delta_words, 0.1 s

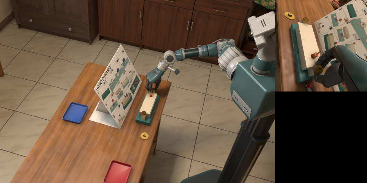R 174 1391 1438, 0 100 0, -84 0 -54, 20, tips 15 28 124, 24 64 126, 6 63 126, -10 40 66, -22 39 59. Base. Camera 1481, 4 70 71, 100 -6 0

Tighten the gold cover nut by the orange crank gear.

R right 0 cw 5 close 15t500506498i499496498m500498498r500500499l500500500 B500500500
